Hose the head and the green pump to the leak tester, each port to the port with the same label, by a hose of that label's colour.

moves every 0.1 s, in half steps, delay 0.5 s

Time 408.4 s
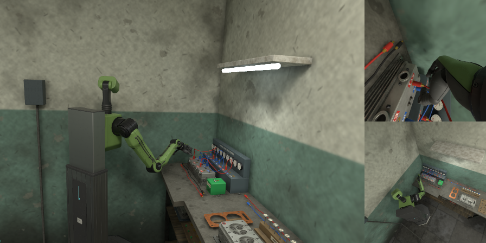C510 R523646727581558505496497600025t516519607i516575608m506543574r490540566e454646643

R463542499527532547500
R462544498525534548500
R462544496525536546500
R456544487523536547500
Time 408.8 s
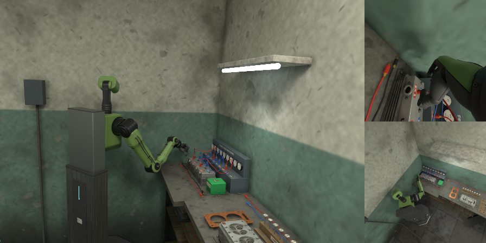C510 R514649727561579505517481597027t516518607i516577608m506543574r490540566e451647645

R450544477522538545500
R453534469522540545500
R464518465521544541500
R490498476523546536500
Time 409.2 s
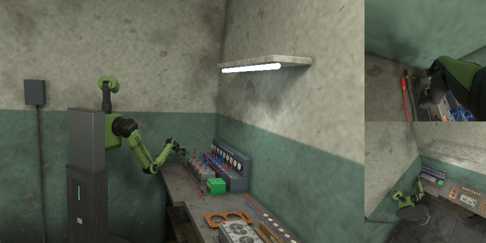C510 R505658727533594510546475585027t516518607i516577608m506543574r490540566e447649643

R516484492524548534500
R539484506525550531500
R551498514524550529500
R541520512520538522500
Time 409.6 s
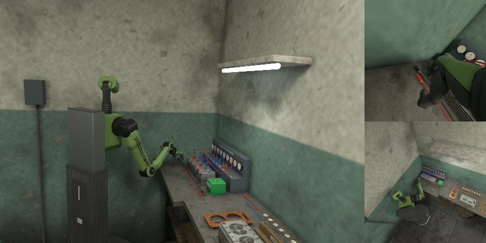C510 R495665722507598519575482564027t516518607i516577608m506543574r490540566e443653637

R524534506511520513500
R509530501
R504516499
R502506499500500500500
